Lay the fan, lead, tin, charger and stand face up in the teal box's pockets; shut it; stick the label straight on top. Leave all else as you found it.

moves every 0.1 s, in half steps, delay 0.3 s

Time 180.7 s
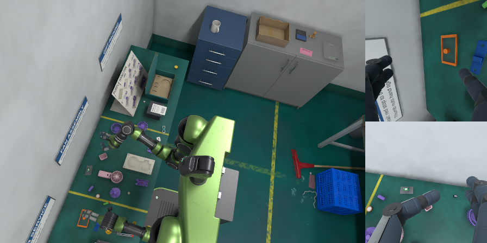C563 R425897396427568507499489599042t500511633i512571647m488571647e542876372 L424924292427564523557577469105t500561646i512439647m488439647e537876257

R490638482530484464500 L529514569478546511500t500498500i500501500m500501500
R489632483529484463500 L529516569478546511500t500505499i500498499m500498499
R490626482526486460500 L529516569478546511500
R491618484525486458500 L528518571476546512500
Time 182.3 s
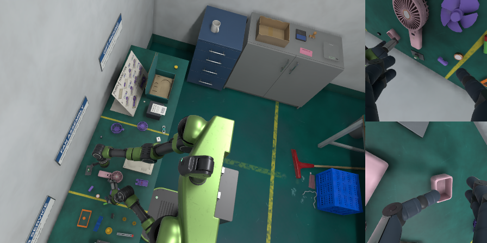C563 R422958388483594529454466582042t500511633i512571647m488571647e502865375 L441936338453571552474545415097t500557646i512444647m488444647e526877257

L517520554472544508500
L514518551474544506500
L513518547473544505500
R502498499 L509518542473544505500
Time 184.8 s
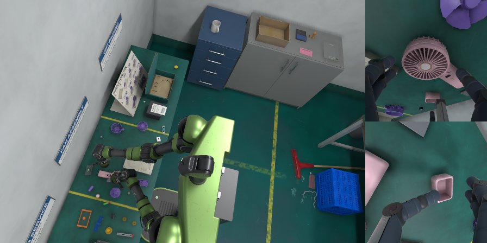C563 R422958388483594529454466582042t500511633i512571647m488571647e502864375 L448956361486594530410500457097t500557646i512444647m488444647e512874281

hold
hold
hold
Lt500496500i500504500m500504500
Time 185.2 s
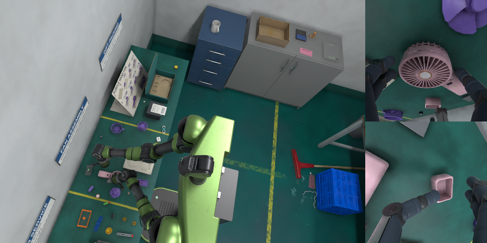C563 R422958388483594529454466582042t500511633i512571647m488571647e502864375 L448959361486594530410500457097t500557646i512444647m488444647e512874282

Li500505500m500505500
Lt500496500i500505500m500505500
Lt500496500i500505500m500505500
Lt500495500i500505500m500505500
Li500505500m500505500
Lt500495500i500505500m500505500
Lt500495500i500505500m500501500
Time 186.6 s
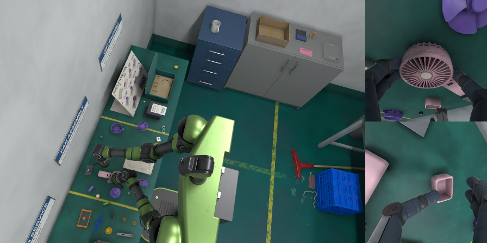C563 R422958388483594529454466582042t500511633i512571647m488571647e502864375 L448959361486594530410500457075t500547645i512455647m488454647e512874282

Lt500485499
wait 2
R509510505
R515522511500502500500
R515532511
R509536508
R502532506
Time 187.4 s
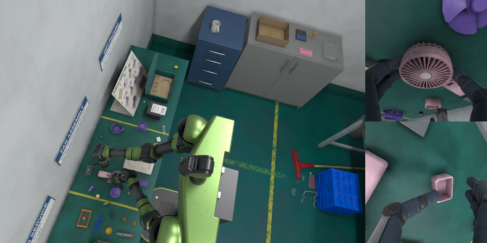C563 R422959389483594529454466582042t500511633i512571647m488571647e502865376 L448959361486594530410500457075t500546645i512456647m488455647e512874282

R500526506
R501516504
R501508502501500502500
R503502500
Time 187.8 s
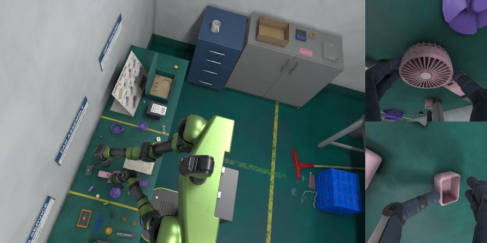C563 R424964390484594529454466582042t500511633i512571647m488571647e499862377 L448959361486594530410500457075t500546645i512456647m488455647e512874282

hold
hold
hold
Ri500497501m500497501
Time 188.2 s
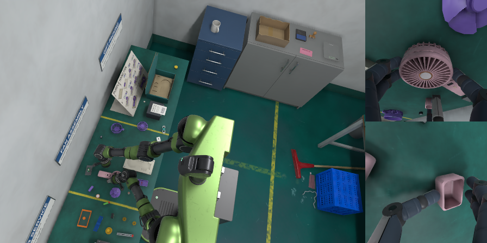C563 R423966391483594530454466582042t500511633i512571647m488571647e498862377 L448959361486594530410500457075t500546645i512456647m488455647e512874282

hold
Ri500497500m500497500
hold
Ri500498500m500498500
Ri500497500m500497500
Ri500497500m500497500
Ri500497500m500497500
Ri500497500m500497500
Ri500497500m500497500
Ri500496500m500496500
Ri500496500m500496500
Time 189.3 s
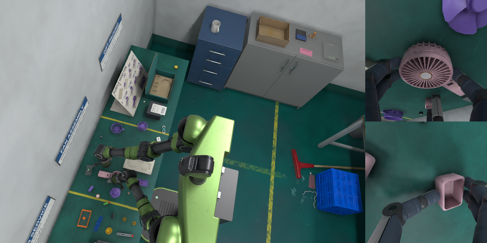C563 R423966391483594530454466582034t500511633i512563647m488563647e498862377 L448959361486594530410500457075t500546645i512456647m488455647e512874282

Rt500501499i500495500m500495500
Rt500502499i500495500m500495500
Ri500494501m500494501
Rt500503498i500492501m500492501
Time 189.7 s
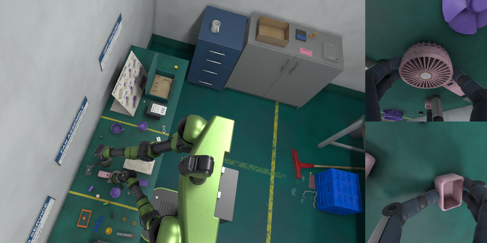C563 R423966391483594530454466582032t500511633i512560647m488560647e498862377 L448959361486594530410500457075t500546645i512456647m488455647e512874282

Rt500504498i500491501m500491501
Rt500505497i500492501
hold
Rt500505496
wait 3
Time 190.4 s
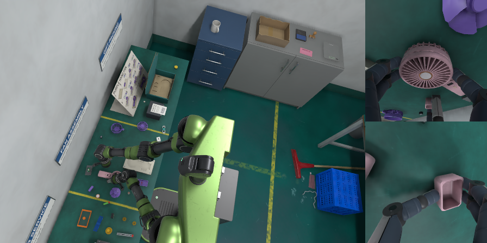C563 R423966391483594530454466582030t500511634i512558647m488558647e498862377 L448959361486594530410500457075t500546645i512456647m488455647e512874282

R502468499 L502468499
R503440503498496501500 L503440497503496500500
R509418514498486510500 L506424492512486498500
R519416529497474515500 L511424485520476496500
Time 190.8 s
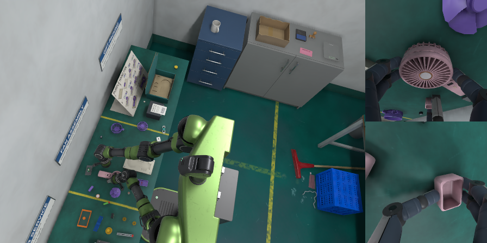C563 R423965391483594530454466582030t500511633i512558647m488558647e498862377 L448958361486594530410500457075t500546645i512456647m488455647e512874281

R533428540500464521500 L515434477529468494500
R543440548502460524500 L519442473530464493500
R551452551506458526500 L523446468532462491500
R556458555509458526500 L527448464530460493500
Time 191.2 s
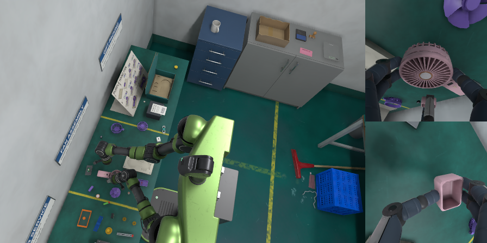C563 R425954394474593526448464578030t500511633i512558647m488558647e511869376 L449947359484592536414506448075t500546645i512456647m488455647e515875275

R561460554512456524500 L531448459529458491500
R566460554514456522500 L534448456529458491500
R569458551514456522500 L535446455528458490500
R573458553514458522500 L534444453525458489500
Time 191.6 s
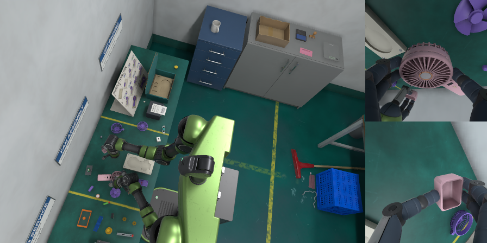C563 R433947403456587521438454563030t500511633i512558647m488558647e527874376 L453939355479586547428519434075t500546645i512456647m488455647e520877266

R576454553514456522500 L532444455525458489500
R578452555514456522500 L530444454525456489500
R579450554512456521500 L527446454524456488500
R581448552512456521500 L523448452524456488500
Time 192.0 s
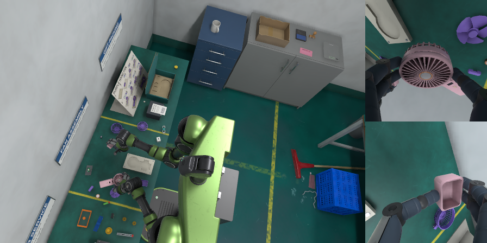C563 R443940411442580515431442544030t500511633i512558647m488558647e541876372 L458930348472580554446533423075t500547645i512456647m488455647e526877257

R579448551513456518500 L520450449524456488500
R578450549513458518500 L516454447522456489500
R571452545513460515500 L513458444521456488500
R562458537512466514500 L508464441521456488500
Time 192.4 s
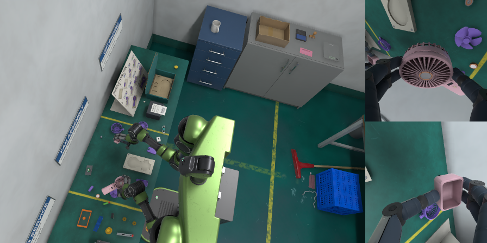C563 R455932419431572504430432523030t500511633i512558647m488558647e549877368 L461922341464575556468546418075t500547645i512456647m488455647e530876249

R542470525508476509500 L504470436521456488500
R524484513 L500474435522456486500
L494478434522456486500
R506496500503498500500 L492482434522454486500
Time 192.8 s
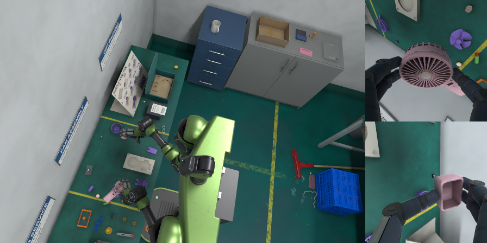C563 R464926425426567495433426507030t500511633i512558647m488558647e551877365 L462916333457571555488556418075t500547645i512456647m488455647e533875244

L486486433520454486500
R502498499 L483488436520454486500
L478490437520456486500
L475492442521456488500
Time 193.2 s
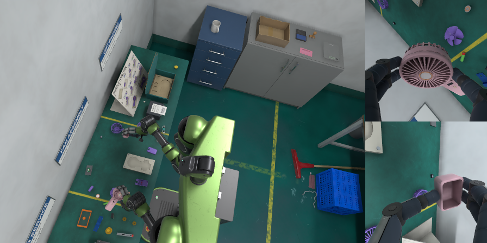C563 R466924426425566493434425503030t500511633i512558647m488558647e551877365 L461913322448568551515567427075t500547645i512456647m488455647e541872239

L471494444521456488500
L468496446521454488500
L465496449521456488500
L464498451518458487500
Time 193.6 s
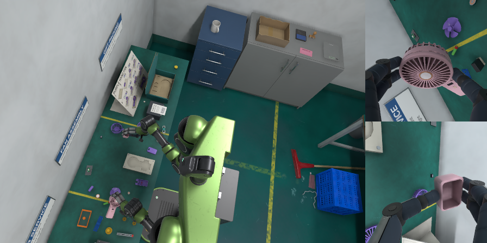C563 R466924426425566493434425503030t500511633i512558647m488558647e552877365 L457912312441567546536572441075t500547645i512456647m488455647e547871240

L467500457517462489500
L471500462515466490500
L480500473510476494500
hold
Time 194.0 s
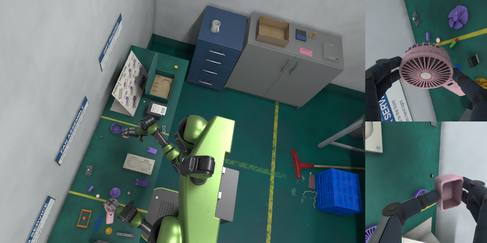C563 R466924426425566493434425503030t500511633i512558647m488558647e552877365 L451912305437567539551574457075t500547645i512456647m488455647e549871243

hold
hold
hold
B500499500
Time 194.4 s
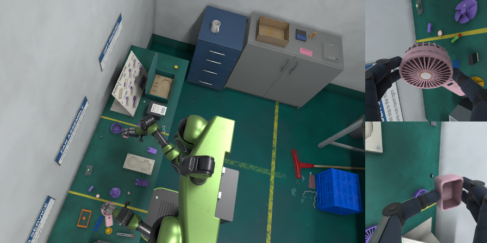C563 R466924426425566493434425503030t500511633i512558647m488558647e552877365 L448912301434567535559574468075t500547645i512456647m488455647e550872247

B500495498
B501487494
B501476490
B501466487
B502458483
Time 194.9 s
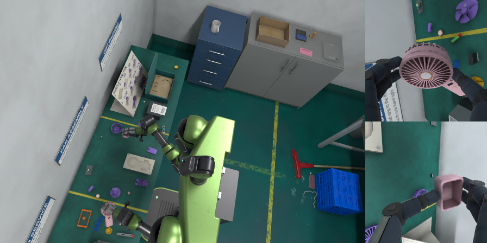C563 R466924427425566494433425503030t500511633i512558647m488558647e552877367 L448912302434567535559574468075t500547645i512456647m488455647e550872249

B502451480
B502445477
B502440476
B502437474
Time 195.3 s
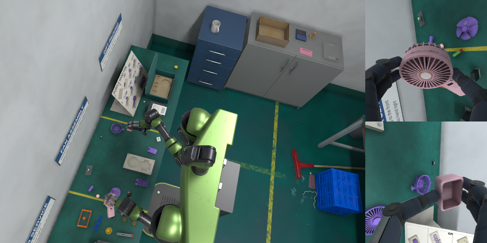C563 R474924446425566497434425506030t500511633i512558647m488558647e558877384 L451912322436567538557574465075t500547645i512456647m488455647e550872266

B502435473
B502435473
B502436474
B502439475
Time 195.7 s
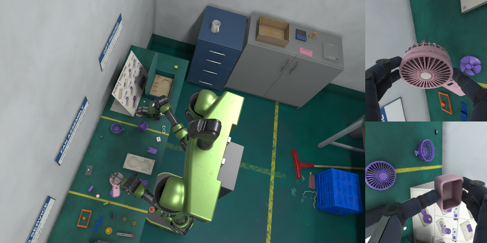C563 R490924477425566502434425511030t500511633i512558647m488558647e569877409 L457912354439567542554574461075t500547645i512456647m488455647e552872292

B502443476
B501449479
B501457482
B501465486
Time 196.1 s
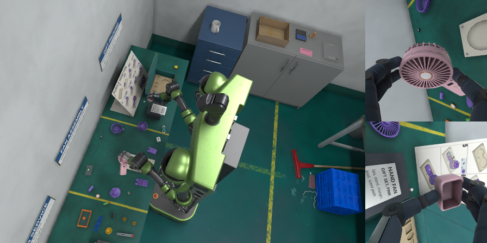C563 R508925508425566508435425516030t500511633i512558647m488558647e582877433 L466912389442567547551574457075t500547645i512456647m488455647e556872318

B501474489
L499500493502500499500 B501483493
hold
hold
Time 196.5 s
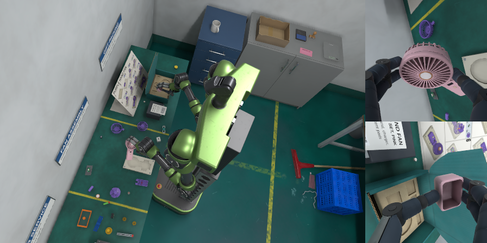C563 R522925527426566511436425519030t500511633i512558647m488558647e591877447 L474912410444567549549574454075t500547645i512456647m488455647e560872333

hold
hold
hold
hold
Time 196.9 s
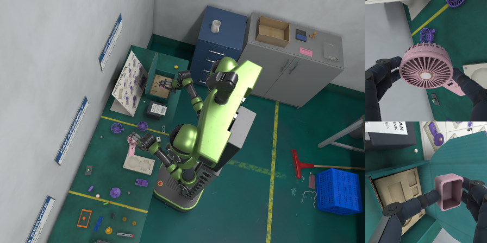C563 R524925530426566512436425519030t500511633i512558647m488558647e592877448 L475912413445567550549574454075t500547645i512456647m488455647e561872335

R493522511496500493500
R481546518494498484500
R467576525494496474500
R457594533492496465500
